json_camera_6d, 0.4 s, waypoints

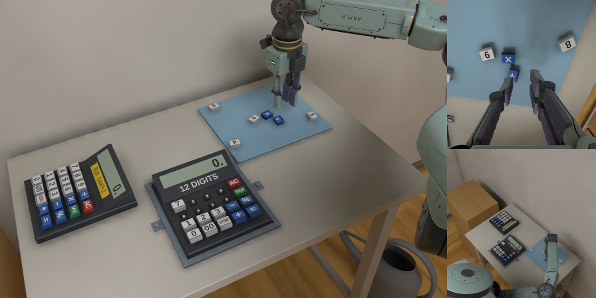R 150 -123 1052, 4 75 66, 81 -41 41, 27. Base. Camera 1510, -4 -74 -67
{"arm": {"position": [0.150, -0.123, 1.052], "rotation": [-0.583, -0.521, 0.623, 0.811, -0.414, 0.412], "gripper": 0.027}, "base": [0.000, 0.000, 0.000]}

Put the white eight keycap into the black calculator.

{"arm": {"position": [0.172, -0.165, 1.109], "rotation": [0.121, -0.670, 0.732, 0.991, 0.046, -0.122], "gripper": 0.027}, "base": [0.000, 0.000, 0.000]}
